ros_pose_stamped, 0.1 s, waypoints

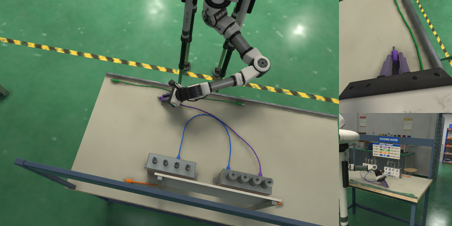R 668 -176 876, -6 -70 -71, -100 8 0, 19. Base. Camera 1310 -17 2149, -40 -8 -91, -22 98 1
pose: {position: {x: 0.6680, y: -0.1762, z: 0.8765}, orientation: {x: 0.628, y: -0.680, z: 0.257, w: 0.279}}
gripper: {position: 0.0187}
base: {forward: 0.0000, left: 0.0000, turn_left: 0.000}

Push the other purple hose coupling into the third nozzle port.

pose: {position: {x: 0.6686, y: -0.1764, z: 0.8770}, orientation: {x: 0.628, y: -0.680, z: 0.257, w: 0.278}}
gripper: {position: 0.0030}
base: {forward: -0.0001, left: 0.0001, turn_left: 0.000}
